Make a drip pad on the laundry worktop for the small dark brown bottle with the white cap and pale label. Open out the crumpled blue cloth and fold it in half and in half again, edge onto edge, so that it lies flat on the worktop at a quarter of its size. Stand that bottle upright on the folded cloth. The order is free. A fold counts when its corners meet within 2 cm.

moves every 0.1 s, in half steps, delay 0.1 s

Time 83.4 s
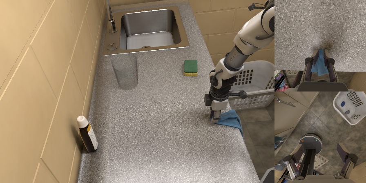C544 R643675516500600499571501571096e684564473 L558695407497600500499500600021e581571374

hold
hold
hold
hold
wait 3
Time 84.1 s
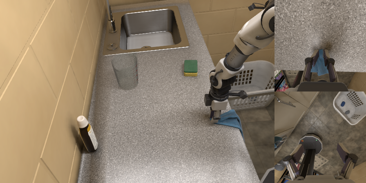C544 R643675516500600499571501571096e684564473 L558695407497600500499500600021e581571374

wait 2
L464504495500500502500
L428504494
L400504494
L392506493
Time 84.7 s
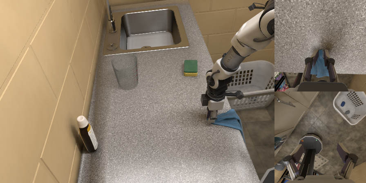C544 R644675516499600499571501571096e684564473 L553695407497600500500500600022e578573372

L390504495501500504500
L392504495501500506500
L392504495501502510500
L392504495500506514500
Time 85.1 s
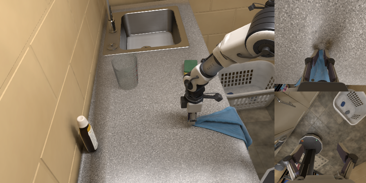C544 R643675516500600499571501571096e684564473 L533695407496600501500499600022e570580367

L390504495500508518500
L390502495501508520500
L390502495501506520500
L392502495502506518500
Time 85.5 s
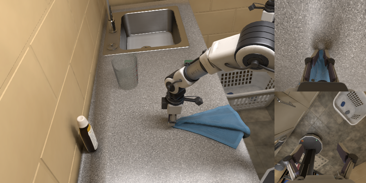C544 R643675516500600499571501571096e684564473 L513695407488599501504500600021e565587366

L392504495502506518500
L390504495502506518500
L392504495501508520500
L394504496502508518500
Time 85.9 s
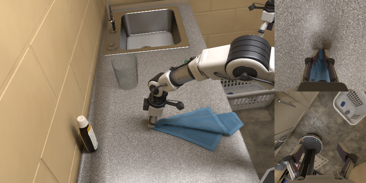C544 R643675516500600499571501571096e684564473 L492695406478597502508499600021e560597368

L404504495502506516500
L418504495502504514500
L450504495500504512500
hold
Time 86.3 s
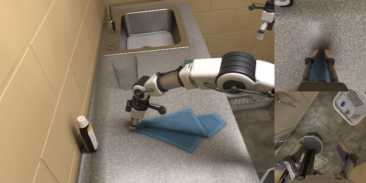C544 R643675516500600499571501571096e684564473 L474694406469595504512500599021e556610370

hold
hold
hold
L514470500499498492500
